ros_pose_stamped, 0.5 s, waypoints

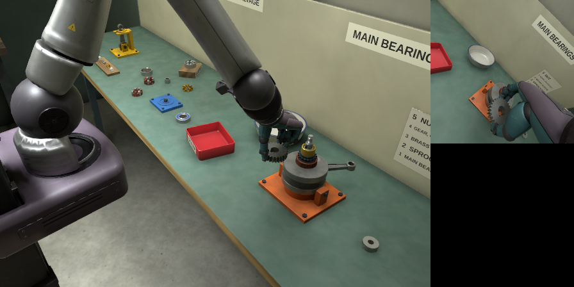R 475 -182 193, 1 0 -100, 99 10 1, 53, tips 15 13 124, 24 81 125, 6 83 125, -10 42 56, -22 41 52. Base. Camera -71 -602 692, 53 62 -58, 75 -66 -1
pose: {position: {x: 0.4749, y: -0.1821, z: 0.1927}, orientation: {x: 0.671, y: 0.742, z: 0.002, w: 0.002}}
gripper: {position: 0.0535}
thumb: {thumb_x: 0.0152, thumb_y: 0.0135, thumb_z: 0.1244}
index: {index_x: 0.0239, index_y: 0.0815, index_z: 0.1254}
middle: {middle_x: 0.0064, middle_y: 0.0825, middle_z: 0.1249}
ring: {ring_x: -0.0096, ring_y: 0.0420, ring_z: 0.0563}
little: {little_x: -0.0215, little_y: 0.0411, little_z: 0.0516}
base: {forward: 0.0000, left: 0.0000, turn_left: 0.000}

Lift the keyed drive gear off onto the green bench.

pose: {position: {x: 0.4248, y: -0.1735, z: 0.0697}, orientation: {x: 0.671, y: 0.742, z: -0.002, w: -0.001}}
gripper: {position: 0.0389}
thumb: {thumb_x: 0.0179, thumb_y: 0.0483, thumb_z: 0.1151}
index: {index_x: 0.0219, index_y: 0.0639, index_z: 0.1223}
middle: {middle_x: 0.0063, middle_y: 0.0631, middle_z: 0.1200}
ring: {ring_x: -0.0097, ring_y: 0.0418, ring_z: 0.0566}
little: {little_x: -0.0209, little_y: 0.0401, little_z: 0.0533}
base: {forward: -0.0001, left: 0.0005, turn_left: 0.000}
